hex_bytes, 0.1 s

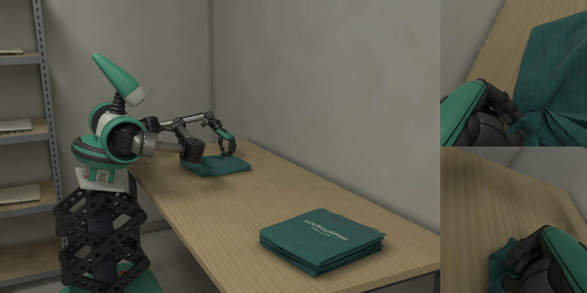R -201 669 2306, 0 100 1, 30 -1 95, 12, tips 15 34 123, 22 61 126, 4 61 126, -14 66 123, -30 67 111. L 22 668 2367, 1 100 -1, -89 1 45, 14, tips 15 -33 123, 22 -61 126, 3 -64 126, -14 -66 123, -30 -67 111. Base. Camera 707, 0 26 97, 100 2 0

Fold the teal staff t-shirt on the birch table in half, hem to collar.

7F97FE7F28008008007828008008007F18147F17FF7F67F28067F27EE8008008007FF7FD7F08008008006CF7FD8348007FC7EC7FD8007DC7FB80C8087F8800800800800800800
